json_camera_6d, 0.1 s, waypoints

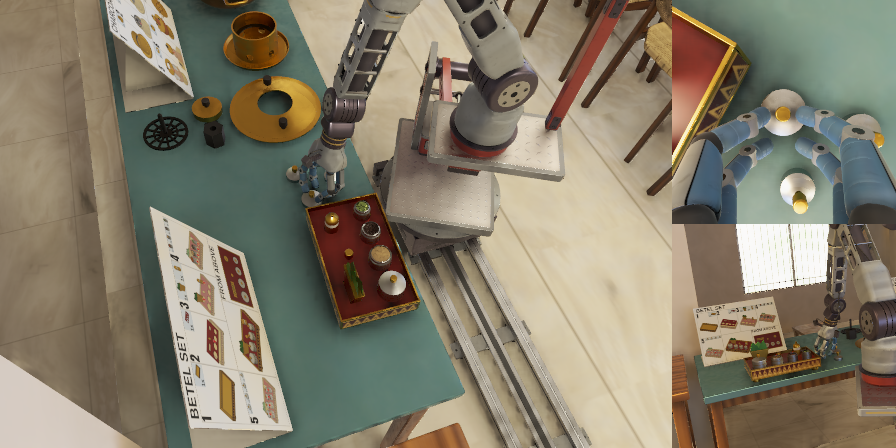R -47 -86 1333, -26 70 66, -73 -59 34, 24, tips 18 -20 147, 18 20 147, -18 20 147, -18 -20 147. Base. Camera 1105, 3 -54 -84
{"arm": {"position": [-0.047, -0.086, 1.333], "rotation": [-0.632, 0.397, -0.665, -0.732, -0.589, 0.343], "gripper": 0.024, "thumb": [0.018, -0.020, 0.147], "index": [0.018, 0.020, 0.147], "middle": [-0.018, 0.020, 0.147], "ring": [-0.018, -0.020, 0.147]}, "base": [0.000, 0.000, 0.000]}

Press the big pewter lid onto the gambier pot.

{"arm": {"position": [-0.047, -0.086, 1.333], "rotation": [-0.633, 0.396, -0.665, -0.731, -0.590, 0.344], "gripper": 0.013, "thumb": [0.018, -0.014, 0.147], "index": [0.018, 0.014, 0.146], "middle": [-0.018, 0.014, 0.146], "ring": [-0.018, -0.014, 0.146]}, "base": [0.000, 0.000, 0.000]}
